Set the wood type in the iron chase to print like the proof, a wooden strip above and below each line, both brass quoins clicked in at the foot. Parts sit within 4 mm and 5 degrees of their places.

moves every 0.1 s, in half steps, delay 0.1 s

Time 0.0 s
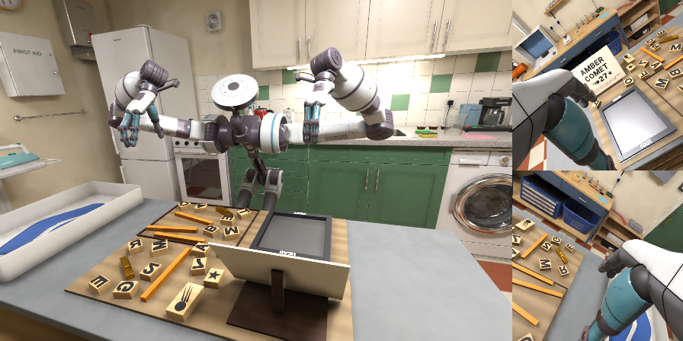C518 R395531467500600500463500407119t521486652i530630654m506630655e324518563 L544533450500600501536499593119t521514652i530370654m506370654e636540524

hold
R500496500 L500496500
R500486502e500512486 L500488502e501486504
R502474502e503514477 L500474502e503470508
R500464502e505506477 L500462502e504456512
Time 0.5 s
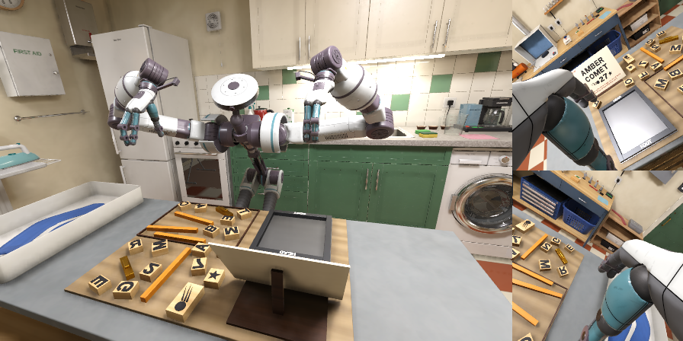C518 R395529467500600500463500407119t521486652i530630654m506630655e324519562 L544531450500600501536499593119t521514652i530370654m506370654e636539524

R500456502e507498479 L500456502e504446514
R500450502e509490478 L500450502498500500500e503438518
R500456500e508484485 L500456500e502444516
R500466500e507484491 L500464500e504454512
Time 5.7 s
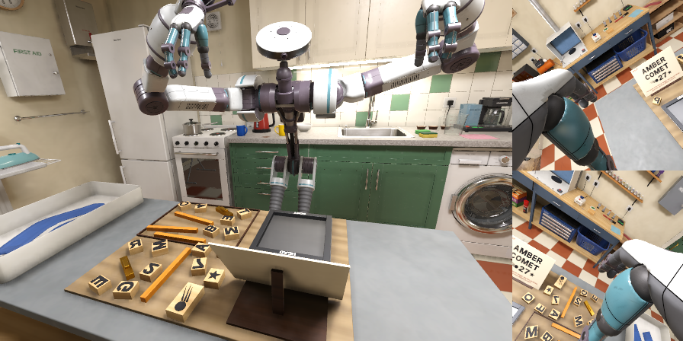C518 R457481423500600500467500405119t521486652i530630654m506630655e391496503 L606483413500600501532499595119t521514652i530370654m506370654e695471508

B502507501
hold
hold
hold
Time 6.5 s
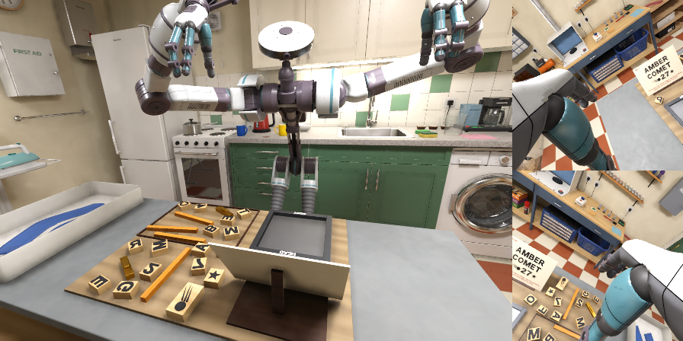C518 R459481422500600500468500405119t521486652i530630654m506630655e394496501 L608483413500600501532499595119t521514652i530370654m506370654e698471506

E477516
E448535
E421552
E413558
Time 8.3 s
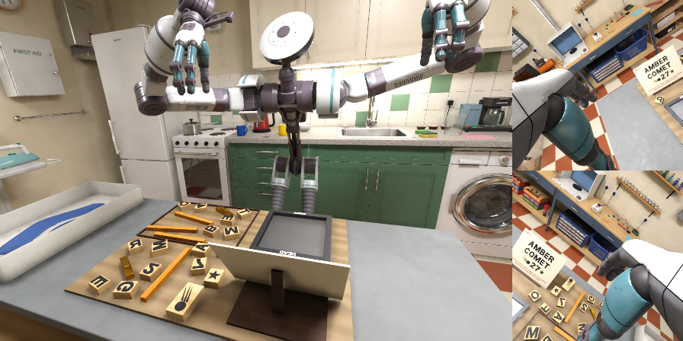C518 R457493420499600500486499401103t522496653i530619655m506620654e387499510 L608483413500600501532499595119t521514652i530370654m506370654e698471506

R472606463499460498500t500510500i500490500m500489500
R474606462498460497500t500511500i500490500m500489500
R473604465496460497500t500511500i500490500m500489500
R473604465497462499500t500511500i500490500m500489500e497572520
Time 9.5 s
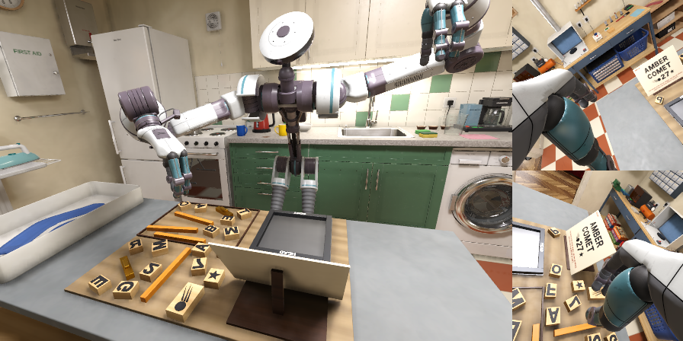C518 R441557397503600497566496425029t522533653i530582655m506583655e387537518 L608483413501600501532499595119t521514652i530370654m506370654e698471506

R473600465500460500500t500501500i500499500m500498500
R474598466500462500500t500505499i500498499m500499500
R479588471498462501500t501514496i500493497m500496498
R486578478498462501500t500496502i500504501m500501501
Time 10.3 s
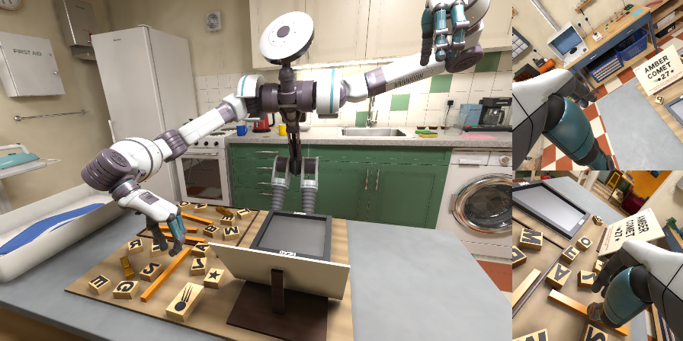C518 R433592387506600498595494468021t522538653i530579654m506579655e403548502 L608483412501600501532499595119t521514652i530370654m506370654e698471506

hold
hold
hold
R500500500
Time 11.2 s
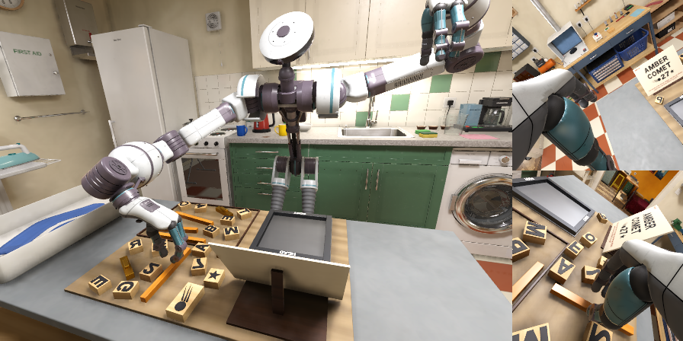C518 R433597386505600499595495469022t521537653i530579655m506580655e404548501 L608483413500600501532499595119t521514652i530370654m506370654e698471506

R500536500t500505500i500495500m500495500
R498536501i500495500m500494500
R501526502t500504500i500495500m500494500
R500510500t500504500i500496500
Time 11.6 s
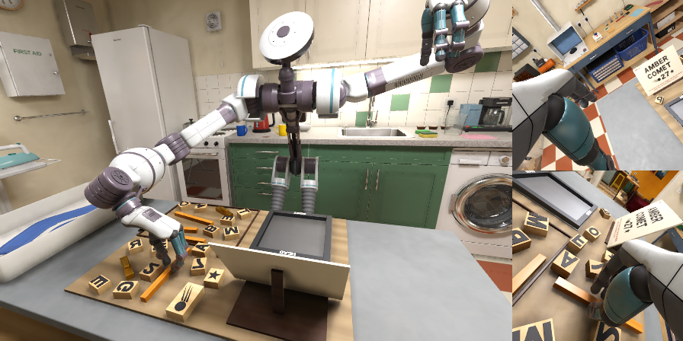C518 R433603386505600499595495470014t522541653i530575655m506575655e405551501 L608483413500600501532499595119t521514652i530370654m506370654e698471506

Rt500503499i500498499m500499499
Rt501510497i500494498m500497498
Rt502516494i500490496m500495497
Rt502517494m500494497
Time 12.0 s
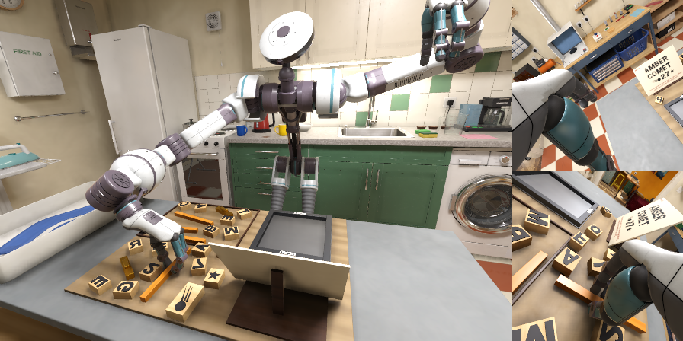C518 R433605386505600499595495470011t522542653i530573655m506573655e405552501 L608483413500600501532499595119t521514652i530370654m506370654e698471506

R500496500i499488496m500493497
R500488500i499489496
R500474500
R500458500m501494498
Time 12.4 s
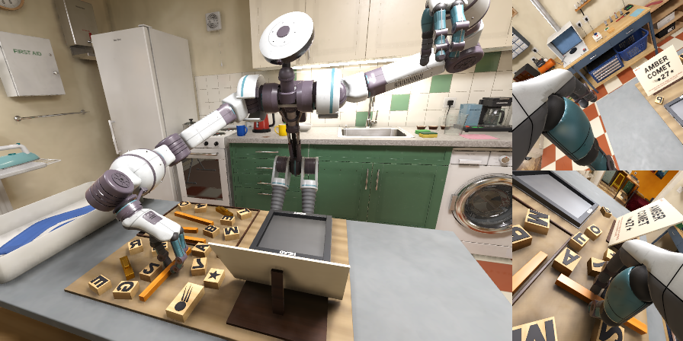C518 R433603386505600499595495470010t522543653i529573654m505573654e405551501 L608483413500600501532499595119t521514652i530370654m506370654e698471506

R503456501500504500500
R511468503500514500500
R526484506500524500500
R546490509500532500500e473508538
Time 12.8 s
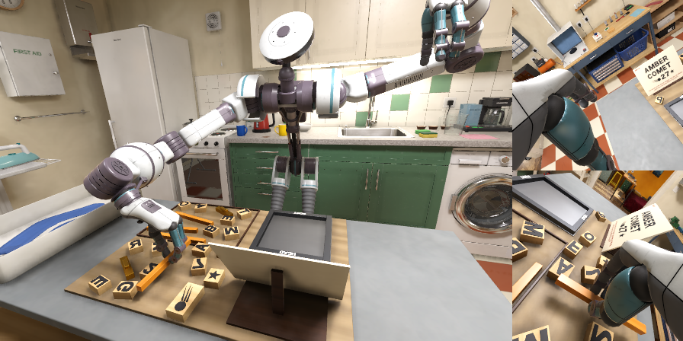C518 R435596386505600498593495463010t522543653i529573654m506573655e402550504 L608483413500600501532499595119t521514652i530370654m506370654e698471506

R564492512500538500500
R580492515500540500500
R588494517499538498500
R591494515499538498500
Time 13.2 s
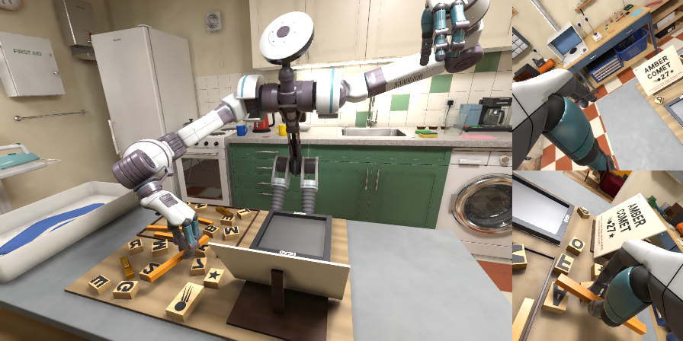C518 R449594389503600498580496440010t522543653i529573654m506573655e398553512 L608483413500600501532499595119t521514652i530370654m506370654e698471506

R589494516499538498500
R589498516499540498500
R589498516499540498500
R589498516500538500500e515514489
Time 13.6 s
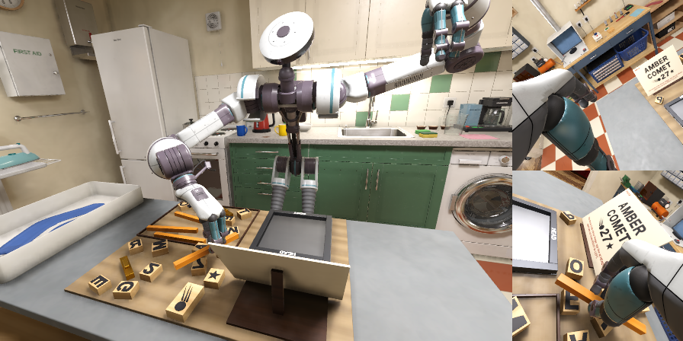C518 R465594392503600496563495422010t522543653i529573654m506573655e397555513 L608483413500600501532499595119t521514652i530370654m506370654e698471506

R589498516500538500500e522516483
R589500516500538500500
R591500515500540500500
R589502516500540500500
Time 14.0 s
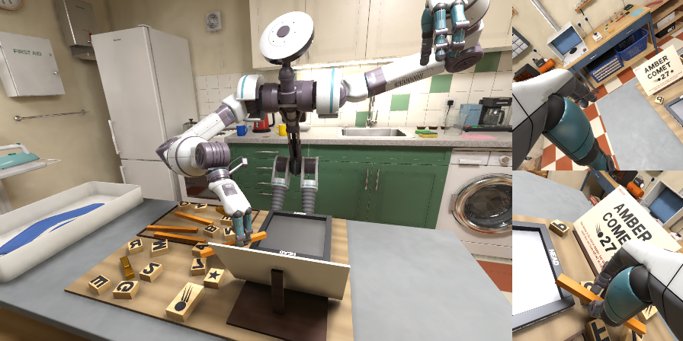C518 R485593395502600496536495407010t522543653i529573654m506573655e405560509 L608483413501600501532499595119t521514652i530370654m506370654e698471506

R588500515500540500500
R588502515500538500500t501516495
R589502516501538502500e572530453
R587504516501538502500e578528451
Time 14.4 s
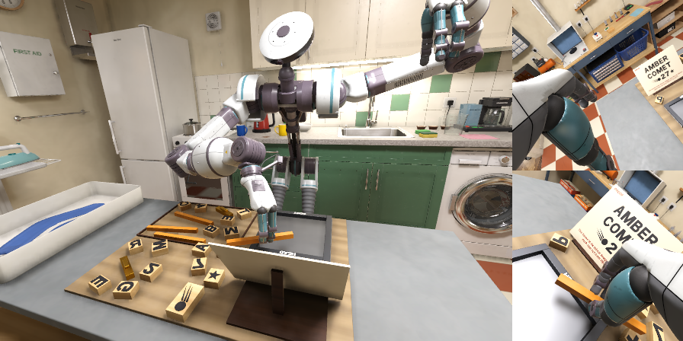C518 R501593398501600495511495401010t522543653i529573654m506573655e414566503 L608483413501600501532499595119t521514652i530370654m506370654e698471506

R579504513499540503500e581526452
R564508512501540502500e579524460
R545510507501534502500e566518470
R527510503501526502500e547514481
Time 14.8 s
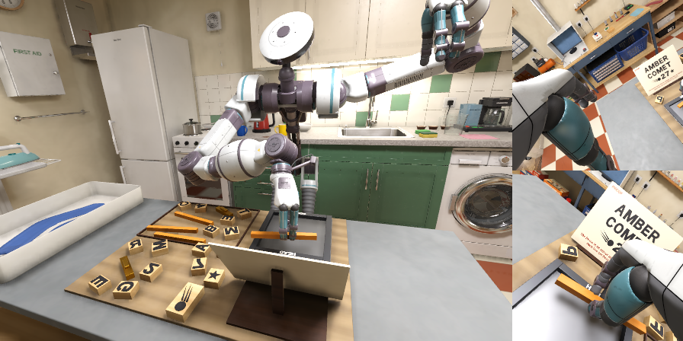C518 R519594401499600495479495402010t522543653i529573654m506573655e433573492 L609483413501600501532499595119t521514652i530370654m506370654e698470506

R514512504501516502500
hold
hold
hold
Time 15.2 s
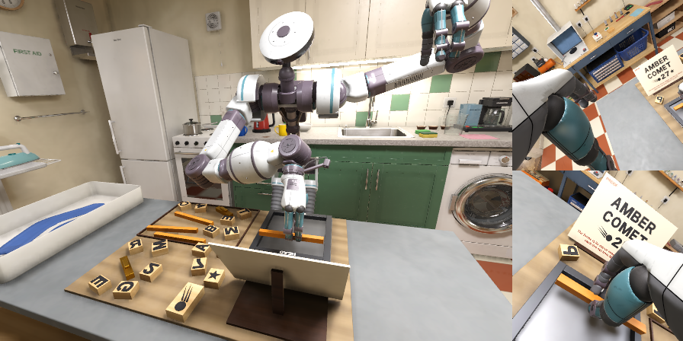C518 R521596401498600495470495405010t522543653i529573654m506573655e437574491 L608483413501600501532499595119t521514652i530370654m506370654e698471506

hold
R499510494503498505500
R499518489505498509500
R500522491504498507500
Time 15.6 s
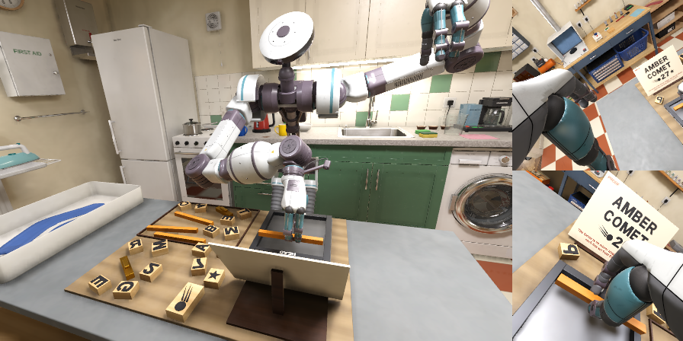C518 R521597401496600496471495404010t522543653i529573654m506573655e437574491 L608483413501600501532499595119t521514652i530370654m506370654e698471506

R503522496502500503500
R503516498
R506506499
R502502499499500498500
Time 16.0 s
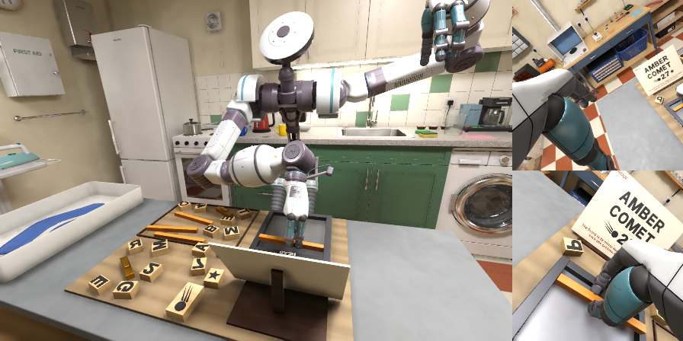C518 R521601400494600498471496404010t522543653i529573654m506573655e439575490 L608483413501600501532499595119t521514652i530370654m506370654e698471506

R500508500498500497500
R498512501497500495500
R498514501497500495500t500512497i500492498m500495498
R498512501t500504499i500497499m500498499
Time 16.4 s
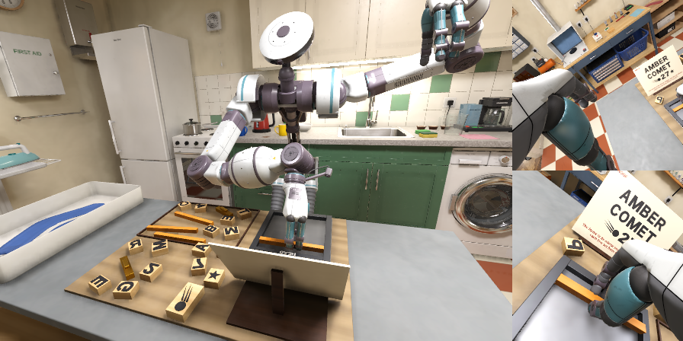C518 R521603400496600496471495404010t521543653i529573654m506573655e439576491 L608483413500600501532499595119t521514652i530370654m506370654e698471506

R498510501499500498500t501500500i500501500m500501500
Rt500500499
Rt500500499i500501500m500501500
Rt500499500i500501500m500501500
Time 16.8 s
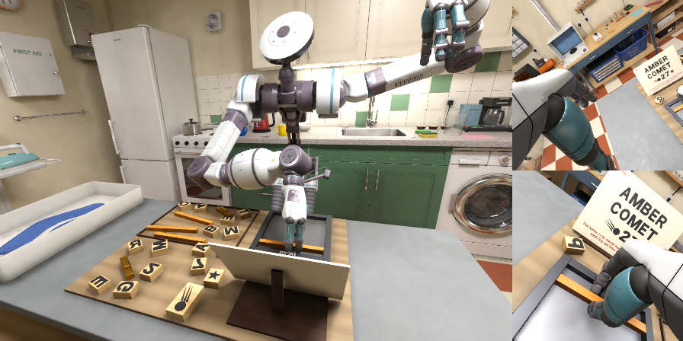C518 R521604400497600496471495404013t521541653i529574655m506574655e438577493 L608483413500600501532499595119t521514652i530370654m506370654e698471506

Rt500497500i500503500m500504500
hold
Rm500505501
R500494500t500501500m500505501
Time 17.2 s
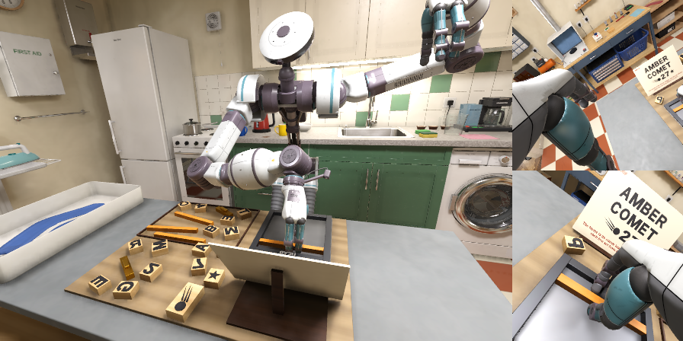C518 R521604400497600496471495404018t521538653i529577655m506575654e438577493 L608483413500600501532499595119t521514652i530370654m506370654e698471506

R500484500m500505501e496488493
R499466498e495482487
R497454499502498499500t500498500i500502500m500502500e495480487
R491456500502488499500t500494501i500506500m500505500e481480495
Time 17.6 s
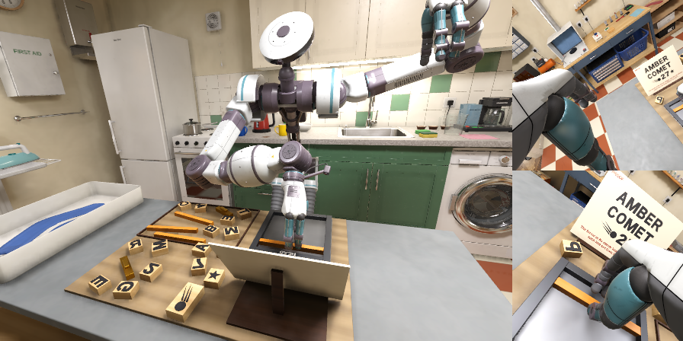C518 R521599400497600496471495404019t521539653i529577655m506580655e437575492 L608483413501600501532499595119t521514652i530370654m506370654e698471506

R479464500500474500500t500491501i500509500m500507500e458476507
R455478502500460500500t500489500i500511500m500509500e431474528
R433484503500452500500t500488500i500511500m500510500e410470544
R411488504501448497500i500508500m500508500e397464558
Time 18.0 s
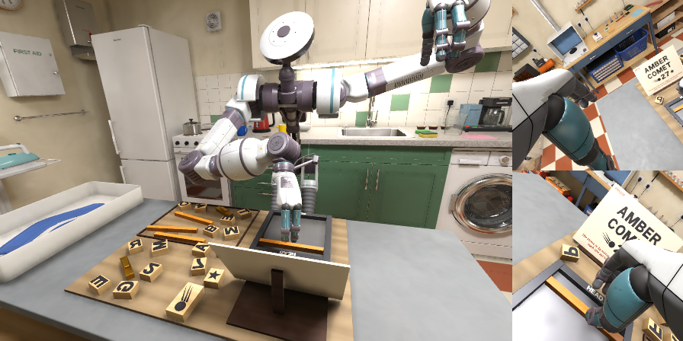C518 R513593400498600496496496400043t521526653i530590655m506590655e425569495 L609483413500600501532499595119t521514652i530370654m506370654e698471506

R399490504501448497500t500495500e395462566
R392492503501448497500e400458567
R393496505502448499500e413456565
R392496503501448497500
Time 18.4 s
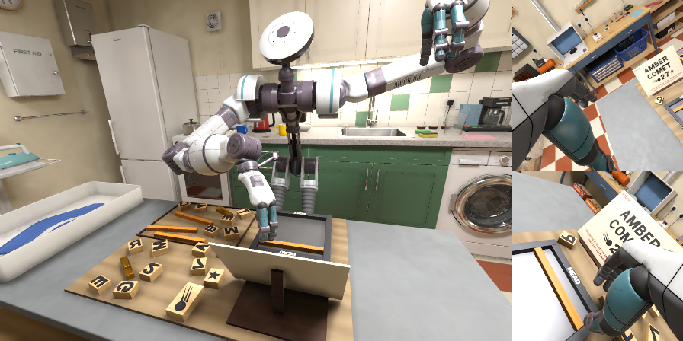C518 R492591401499600496533497406052t521522653i530594655m506595655e405560508 L608483413500600501532499595119t521514652i530370654m506370654e698471506

R394498502501448497500
R392502503502448499500
R393502501502448499500
R393506501502448499500
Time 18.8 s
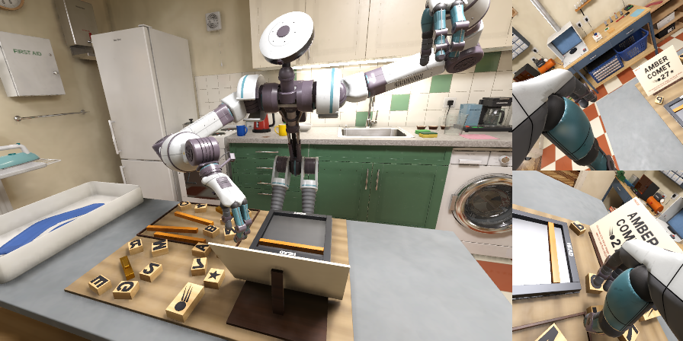C518 R473591402500600497562497422053t521522653i530594655m506595655e396554516 L608483413500600501532499595119t521514652i530370654m506370654e698471506

R400510501502448499500
R416512501502448499500
R436514501502448499500
R459522500503458501500
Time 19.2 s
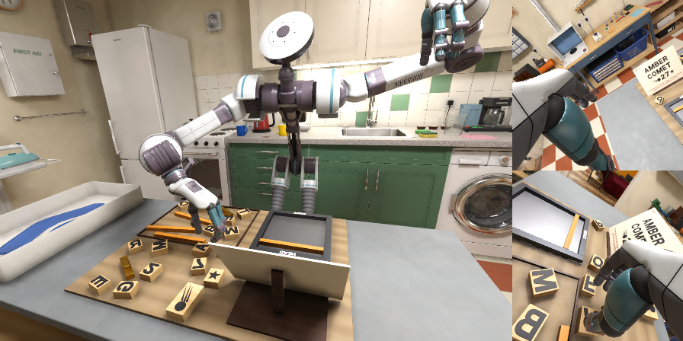C518 R454593403502600498587497450053t521522653i530594655m506595655e392551519 L608483413500600501532499595119t521514652i530370654m506370654e698471506

R477524499503472501500
R491518500503486501500
hold
R500502500
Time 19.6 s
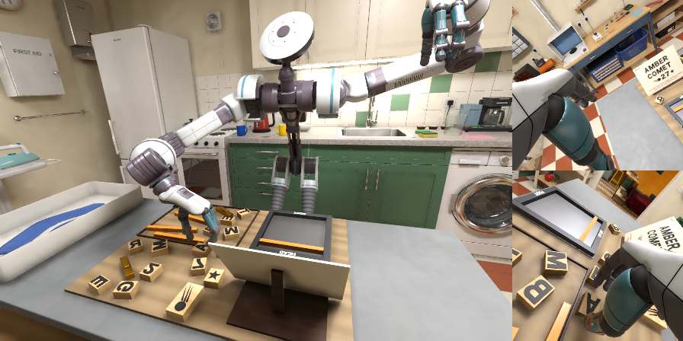C518 R450596403503600499594497466053t521522653i530594655m506595655e395552516 L608483412501600501532499595119t521514652i530370654m506370654e698471506

hold
hold
R500500500
R500506500
R500516500
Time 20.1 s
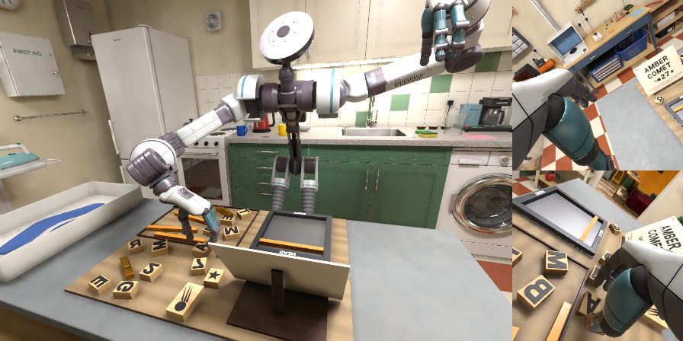C518 R450596403503600499594497466053t521522653i530594655m506595655e395552515 L608483413500600501532499595119t521514652i530370654m506370654e698471506

R500526500t500505500i500497500m500496500
R499530498t500507500i500495500m500494500e502504499
R499526498i500495500e502502499
R499516498t500504500i500495500m500495500
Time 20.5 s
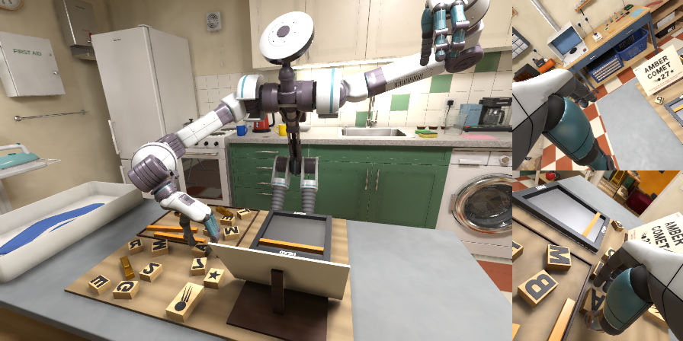C518 R450602403502600500594498466043t521527653i530591655m506590655e395553516 L608483413500600501532499595119t521514652i530370654m506370654e698471506

R501510502t500502500i500499500m500499500
Rt501509498i500495499m500497499
Rt501516497i500491498m500495498
Rt502518496i500490498m500494498
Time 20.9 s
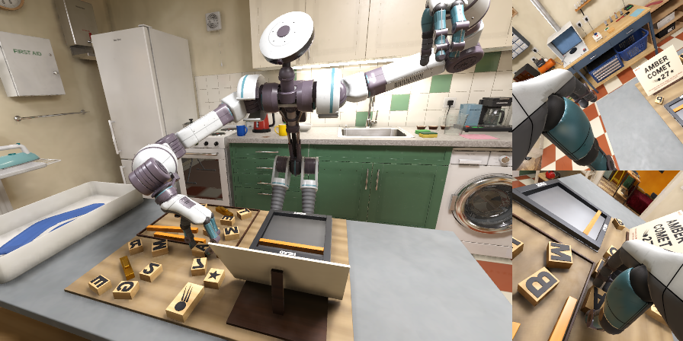C518 R450603403503600499594497466041t521528653i530589655m506589655e396554516 L608483413500600501532499595119t521514652i530370654m506370654e698471506

Rt501518496i500489498m500493498
R500496500
R500488500
R499474498
R499460498
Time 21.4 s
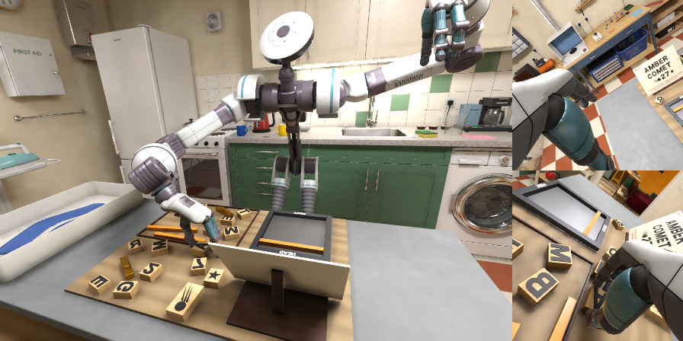C518 R450601403502600499594497466040t521529653i530589654m506589654e395553516 L608483413500600501532499595119t521514652i530370654m506370654e698471506

R504458500500492500500
R511466503500480500500
R525478507500466500500
R539486512500454500500
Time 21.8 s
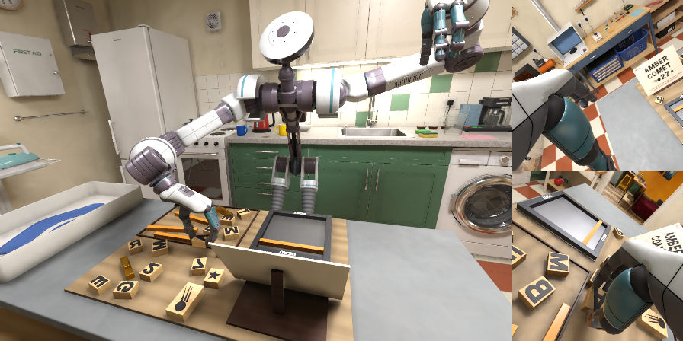C518 R451594403503600499597497475040t521529653i530589654m506589654e395551514 L608483413501600501532499595119t521514652i530370654m506370654e698471506

R556492519503446501500
R568494524503444501500e535492448
R576494526500444500500
R577496528500444500500
